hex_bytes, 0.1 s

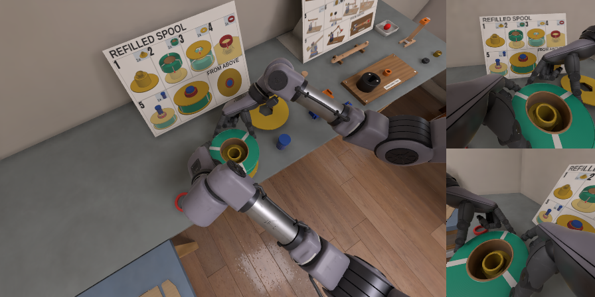R 24 560 291, -6 85 -52, -99 3 17, 76, tips 7 -19 120, 26 102 126, 5 43 69, -12 41 61, -27 38 55. L -18 559 211, 41 85 33, 65 -3 -76, 81, tips 6 22 118, 26 -105 124, 5 -43 69, -11 -41 61, -27 -38 55. Base. Camera 646, -1 92 40, 100 1 0

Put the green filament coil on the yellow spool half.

7D27FF85E8008008005C18008008008008008008008008008008008008008008007C27F686180080080050D800800800800800800800800800800800800800800800800800800
